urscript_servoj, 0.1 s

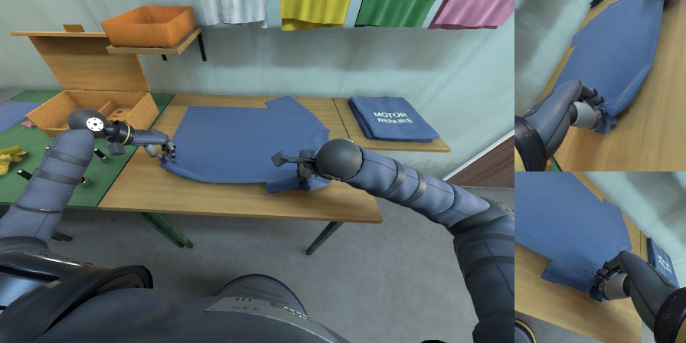R joints 65 31 -68 128 40 -101 73, 455 -55 878, 0 0 -100, 99 14 0, 0, tips 16 45 122, 21 58 126, 5 53 124, -12 49 122, -28 52 109. L joints 4 58 14 107 80 -80 -27, 466 411 848, 2 -1 -100, -80 60 -2, 0, tips 16 -47 121, 22 -58 125, 4 -55 124, -13 -53 122, -27 -55 109. Torso joints 592. Base. Head 12 52. Camera 124 15 1297, 61 12 -78, 20 -98 0
servoj([1.1384, 0.5403, -1.1955, 2.2327, 0.7010, -1.7635, 1.2735]) # right
rq_move(255) # right
set_thumb([0.016, 0.045, 0.122]) # right
set_index([0.021, 0.058, 0.126]) # right
set_middle([0.005, 0.053, 0.124]) # right
set_ring([-0.012, 0.049, 0.122]) # right
set_little([-0.028, 0.052, 0.109]) # right
servoj([0.0641, 1.0144, 0.2439, 1.8598, 1.3915, -1.3929, -0.4717]) # left
rq_move(255) # left
set_thumb([0.016, -0.047, 0.121]) # left
set_index([0.022, -0.058, 0.125]) # left
set_middle([0.004, -0.055, 0.124]) # left
set_ring([-0.013, -0.053, 0.122]) # left
set_little([-0.027, -0.055, 0.109]) # left
set_torso([0.592])
set_base([0.000, 0.000, 0.0000])
set_head([0.2016, 0.8991])

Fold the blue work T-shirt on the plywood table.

servoj([1.1849, 0.5150, -1.1567, 2.1634, 0.7515, -1.7630, 1.2269]) # right
set_thumb([0.021, 0.079, 0.101]) # right
set_index([0.020, 0.032, 0.114]) # right
set_middle([0.005, 0.043, 0.119]) # right
servoj([0.1155, 1.0304, 0.2157, 1.8402, 1.4048, -1.4067, -0.4635]) # left
set_thumb([0.021, -0.078, 0.102]) # left
set_index([0.019, -0.035, 0.115]) # left
set_middle([0.004, -0.046, 0.120]) # left
set_ring([-0.013, -0.052, 0.122]) # left
set_little([-0.027, -0.054, 0.109]) # left
